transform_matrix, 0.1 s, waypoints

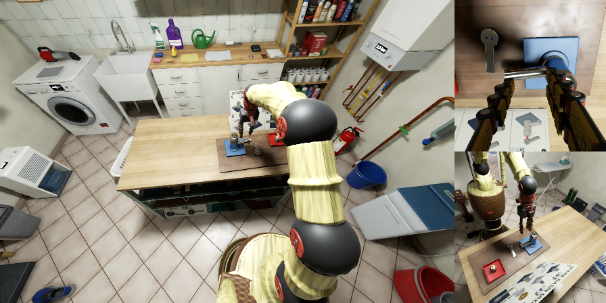R 686 215 1055, 8 3 -100, -35 94 0, 44. Camera 51 208 1736, 57 11 -81, 19 -98 0
matrix: -0.935 -0.346 0.076 0.686 -0.345 0.938 0.031 0.215 -0.082 0.002 -0.997 1.055; gripper: 0.044

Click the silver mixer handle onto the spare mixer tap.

matrix: -0.944 -0.316 0.095 0.669 -0.314 0.949 0.035 0.141 -0.101 0.003 -0.995 1.045; gripper: 0.063
